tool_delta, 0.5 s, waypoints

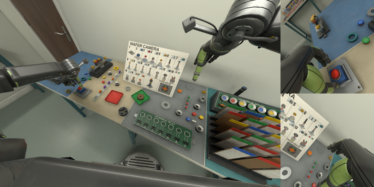R 238 242 329, 0 100 -1, 42 1 91, 96, tips 15 -12 123, 21 106 124, 4 106 125, -13 107 122, -28 104 102. L -439 470 457, -2 100 1, 90 2 -43, 49, tips 19 -12 124, 24 -76 124, 7 -75 125, -10 -40 66, -21 -39 60. Base. Head 6 50. Camera 547, 0 77 63, 100 0 0

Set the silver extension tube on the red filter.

R499499499500500500500t500500500i500500500m500500500r500500500l500500500 L490500478500500500492t497494500i500501501m500500500r500500500l500500500 B500500500
